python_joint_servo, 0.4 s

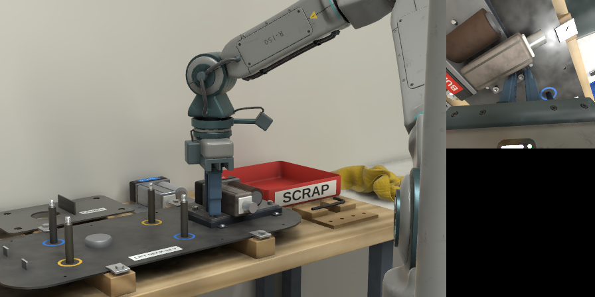R joints 41 42 64 105 137 -62 147, 547 36 865, 0 0 -100, -96 30 0, 13. Torso joints 409. Camera -496 608 1192, 85 -49 -19, -49 -87 0
arm.servo_j([0.716, 0.733, 1.117, 1.832, 2.390, -1.078, 2.563])
arm.gripper.move(0.013)
torso.move(0.409)

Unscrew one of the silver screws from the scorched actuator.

arm.servo_j([0.717, 0.734, 1.119, 1.833, 2.388, -1.079, 2.558])
arm.gripper.move(0.001)
